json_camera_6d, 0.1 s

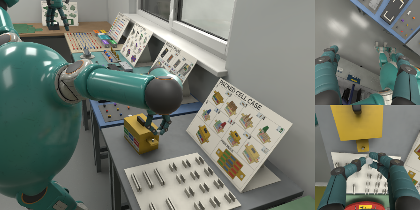R 1 104 1040, 0 88 48, 86 -24 44, 5, tips 0 -11 143, 12 12 145, -12 11 145. L -509 -406 1347, -4 89 46, 79 31 -53, 126, tips 0 75 145, 12 -74 147, -12 -74 147. Base. Camera 696, 5 -88 -46
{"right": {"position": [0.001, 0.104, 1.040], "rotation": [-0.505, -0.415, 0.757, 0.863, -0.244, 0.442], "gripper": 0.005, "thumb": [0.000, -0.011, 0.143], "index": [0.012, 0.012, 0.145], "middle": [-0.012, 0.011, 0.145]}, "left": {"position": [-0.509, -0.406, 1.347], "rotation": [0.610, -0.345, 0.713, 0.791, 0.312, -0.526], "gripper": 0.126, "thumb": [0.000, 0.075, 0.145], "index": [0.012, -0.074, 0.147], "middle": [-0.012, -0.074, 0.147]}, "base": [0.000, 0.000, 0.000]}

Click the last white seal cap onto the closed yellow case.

{"right": {"position": [-0.004, 0.110, 1.040], "rotation": [-0.506, -0.413, 0.757, 0.863, -0.240, 0.445], "gripper": 0.000, "thumb": [0.000, 0.013, 0.129], "index": [0.012, -0.009, 0.135], "middle": [-0.012, -0.009, 0.135]}, "left": {"position": [-0.508, -0.406, 1.348], "rotation": [0.610, -0.344, 0.714, 0.791, 0.313, -0.526], "gripper": 0.126, "thumb": [0.000, 0.075, 0.145], "index": [0.012, -0.074, 0.147], "middle": [-0.012, -0.074, 0.147]}, "base": [0.000, 0.000, 0.000]}
